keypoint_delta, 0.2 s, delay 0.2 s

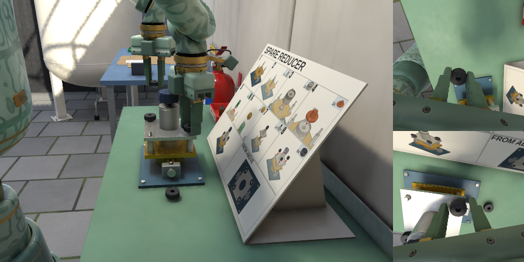R -8 250 632, 0 100 0, 48 0 -87, 36. L -112 212 867, 0 100 0, 96 0 -29, 25. Base. Camera 1225, 1 38 92, 100 -2 0

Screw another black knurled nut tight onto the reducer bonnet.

R500500501516499468482499530 L500500500476500507524500493 B500500500
